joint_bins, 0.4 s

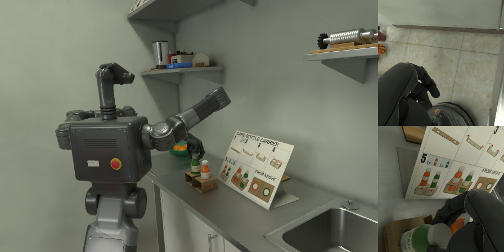R joints 121 41 -129 121 92 -99 161, 363 -277 1063, -3 2 -100, -1 -100 -2, 27, tips 15 24 124, 24 65 125, 7 67 125, -10 42 56, -22 42 51. L joints 97 33 -94 85 -92 100 -39, 515 172 1083, 0 -43 -91, 0 -91 43, 18, tips 17 -24 106, 17 -70 108, 6 -44 74, -10 -40 66, -22 -39 60. Torso joints 384. Base. Camera -983 -575 1507, 95 23 -19, 22 -97 -6

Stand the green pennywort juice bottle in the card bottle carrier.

124 127 127 128 124 130 130 32 128 128 128 128 128 128 128 128 128 128 128 128 128 128 128 128 128 128 128 128 128 128 47 128 128 128 128 128 128 128 128 128 128 128 128 128 128 128 128 128 128 128
